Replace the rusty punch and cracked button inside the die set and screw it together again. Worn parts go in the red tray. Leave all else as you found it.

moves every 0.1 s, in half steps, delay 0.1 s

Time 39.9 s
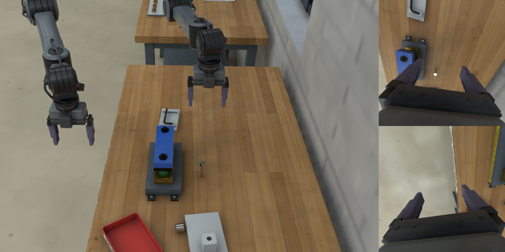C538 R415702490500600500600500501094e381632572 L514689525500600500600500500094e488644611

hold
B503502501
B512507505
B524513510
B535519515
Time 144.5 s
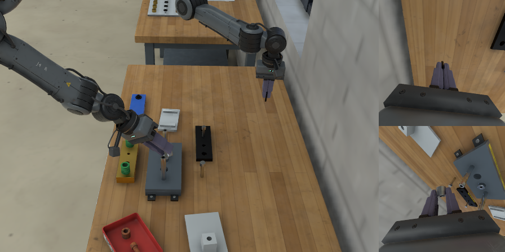C538 R484696479571571504444553564023e388593452 L570707565500600500401500510005e501644617

R485512559572576502500
R489522555568572502500
R490540545554556501500
R493554530536540501500
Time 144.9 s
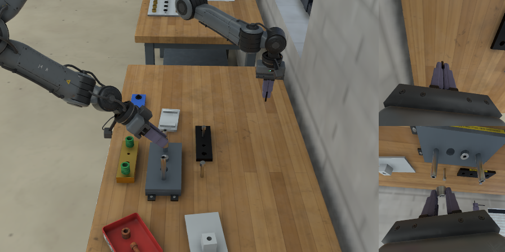C538 R481702491571570502488510599023e387601457 L570707565500600500401500510005e501644617

R497562516520522500500
R497566508508510499500
R498566504
R500564500e529536517
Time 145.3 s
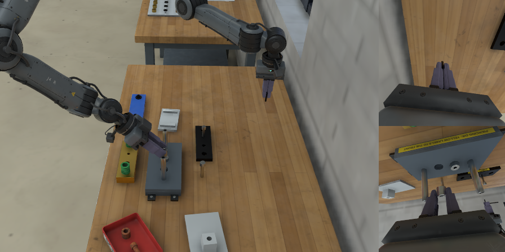C538 R480716494572570501499500600023e391611462 L570707565500600500401500510005e501644617

R500560500
R502548498
R498528500
R498508500500500502500
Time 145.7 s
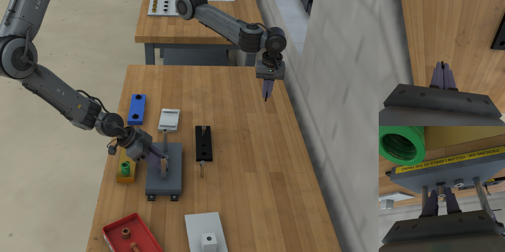C538 R481727494572570501499500600023e396617466 L570707565500600500401500510005e501644617

hold
hold
R502504500
R502506498
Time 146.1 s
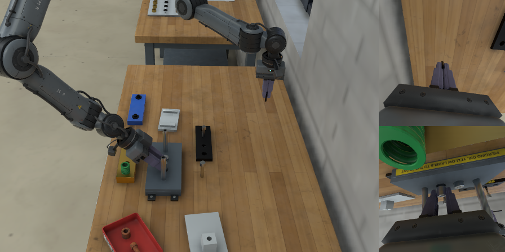C538 R481727494571570501499500600023e396617466 L570707565500600500401500510005e501644617

R502506500
R500506500
R500508500
R500508500
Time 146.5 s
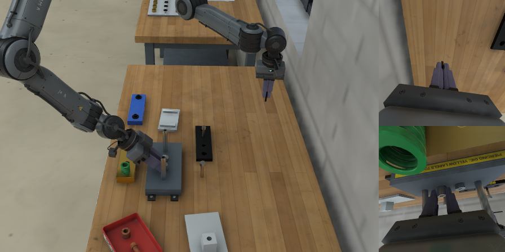C538 R481728494571570501499500600023e397618466 L570707565500600500401500510005e501644617

hold
hold
R500506500502500502500
R500502500
R498502500
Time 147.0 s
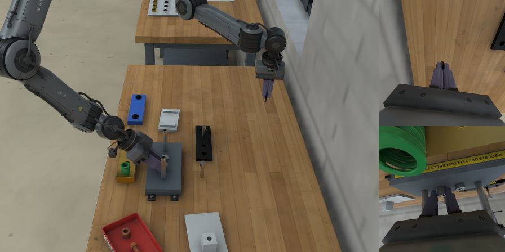C538 R481728494572570501499500600023e397618466 L570707564500600500401500510005e501644617

R496502502
hold
R496504502
R498506500
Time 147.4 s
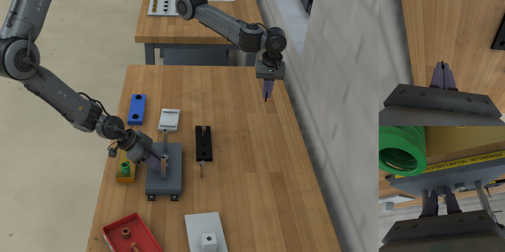C538 R481728494572570501499500600023e396618466 L570707564500600500401500510005e501644617

R498508500
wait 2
R496506500
R498502500
hold
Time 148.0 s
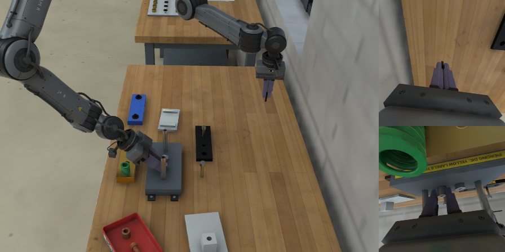C538 R481728494572570501499500600023e396618466 L570707565500600500401500510005e501644617

R502502500
R504502500
R506502501
hold
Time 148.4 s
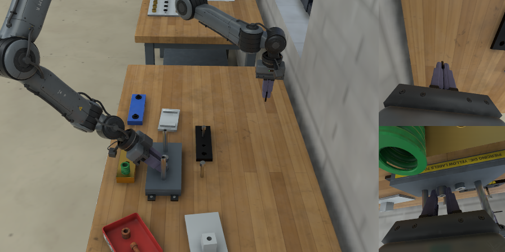C538 R481728494571570501499500600023e397618466 L570707564500600500401500510005e501644617

hold
R502502498
R502504498
hold
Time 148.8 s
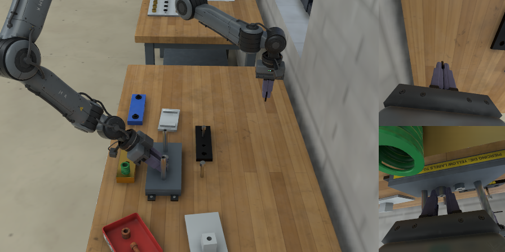C538 R481729494571570501499499600023e397618466 L570707565500600500401500510005e501644617

hold
hold
R500500500
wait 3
R502500500500500500511
hold
hold
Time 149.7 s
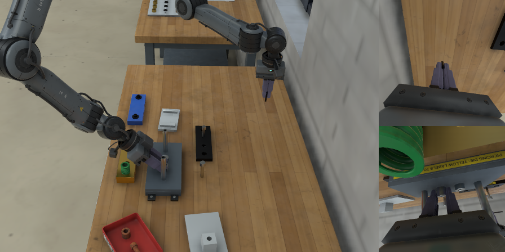C538 R481729494571570501499500600023e397618466 L570707565500600500401500510005e501644617

hold
hold
hold
R498494500
R498476498
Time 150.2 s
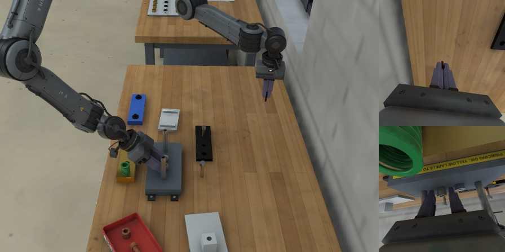C538 R481729494571570501499500600034e397618466 L570707565500600500401500510005e501644617

R500462498500500502500
R502456498499500506500
R502454500501500514500
R502454500501500530500
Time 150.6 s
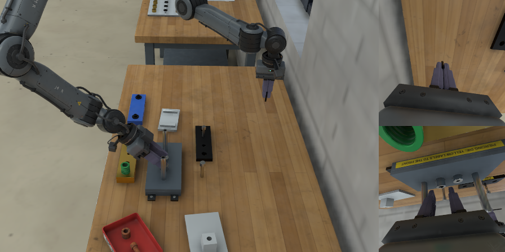C538 R481720494568573501499500600034e393612462 L570707565500600500401500510005e501644617

R502462502500500544500e524462460
R502484502500500550500e549478464
R500502500499500552500e566498476
R498508500499500552500
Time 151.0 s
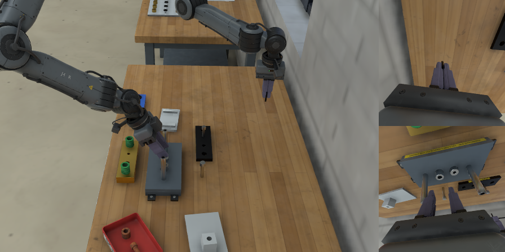C538 R481714494541591501499499600034e402607455 L570707564500600500401500510005e501644617

R498518498500500550500
R498540496500500548500
R498552500500500540500
R498550502500500524500
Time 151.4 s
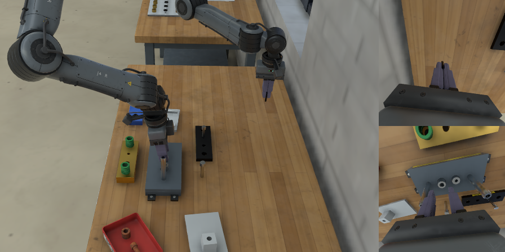C538 R481720493508600500499500600034e421614458 L570707564500600500401500510005e501644617

R498538502499500510475
R498520502
hold
hold
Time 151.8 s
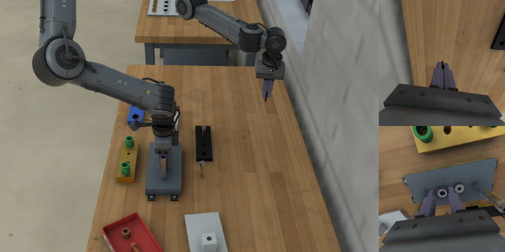C538 R481727494500600500499500600034e425617460 L570707565500600500401500510005e501644617

R500500500
hold
hold
hold
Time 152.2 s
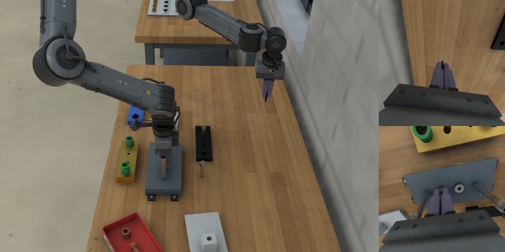C538 R481727494500600500499500600008e425617460 L570707565500600500401500510005e501644617

R500502500
R500506500
R500510500
R500514500
R500518500
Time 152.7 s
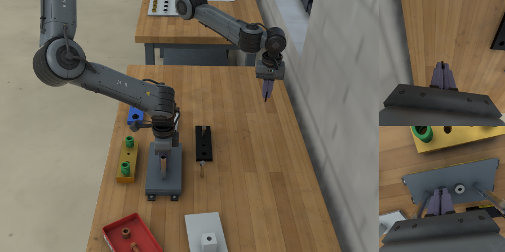C538 R481728493500600500499500600008e425618461 L570707564500600500401500510005e501644617

R500518500
R500520500
R500522500e510504505
R500526500
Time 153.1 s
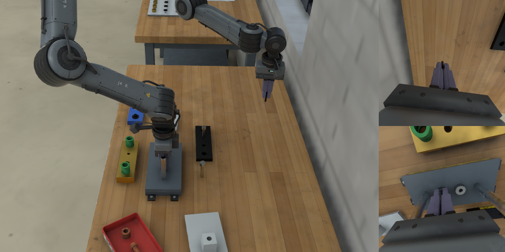C538 R481729493500600500499500600008e426618461 L569707564500600500401500510005e501643617

R500528500
R500530500
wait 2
R500502500
R500474502500498500500
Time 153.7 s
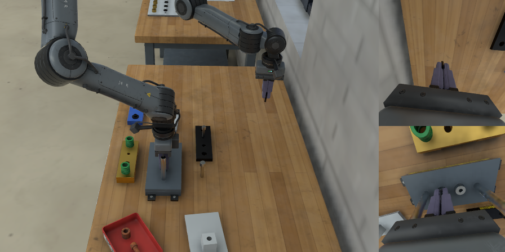C538 R481729493500600500499500600008e426618461 L569707564500600500401500510005e501644617

R490442505500486500500
R477426506500468500540
R456442516500438500540e481462468
R439464527500410500540e480464472
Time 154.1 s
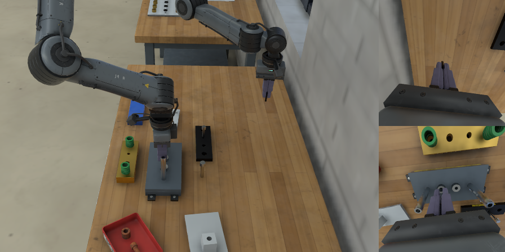C538 R478717495500600500481500598008e422611455 L570707564500600500401500510005e501644617

R431484532500398500540e478470480
R431496532500398500540e479476484
R431506532500398500536e485482489
R433514528500402500500
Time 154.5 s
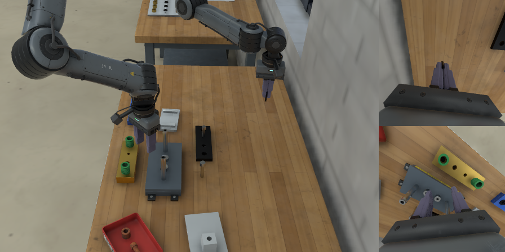C538 R462714502500600500418500558061e417606451 L570707565500600500401500510005e501644617

R446526523500418500500
R458538518500436500500
R475544512500460500500
R488542505500482500500
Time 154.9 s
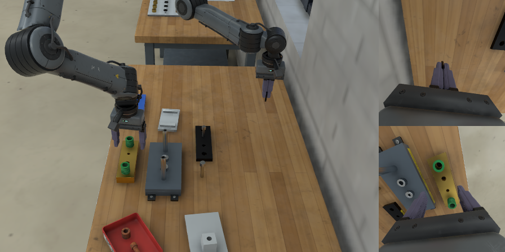C538 R452719506500600500400500508075e417606451 L570707565500600500401500510005e501644617

R498526502500494500500
hold
hold
hold
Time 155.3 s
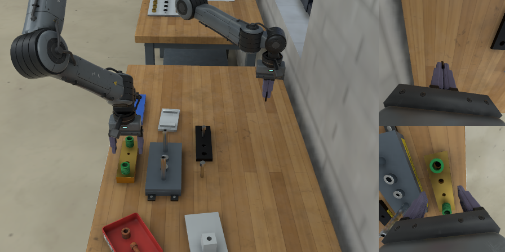C538 R451725507500600500400500500075e418608453 L570707565500600500401500510005e501644617

R500514502
R498530500
R498536502e517516512
R500536500
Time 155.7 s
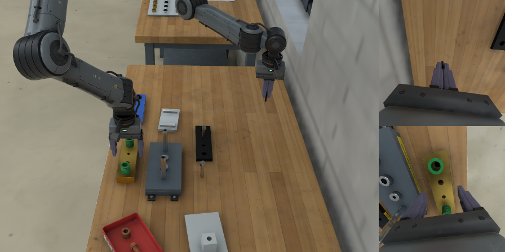C538 R450730507500600500400500500075e420611455 L570707565500600500401500510005e501644617

R502534498500498500500
R498528500
R498516502
hold
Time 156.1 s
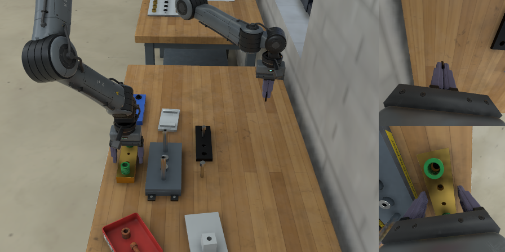C538 R450736507500600500400500499075e422613457 L570707565500600500401500510005e501644617

hold
R502500498500500500460
R502500498500500500460
R500500500500500500460
hold
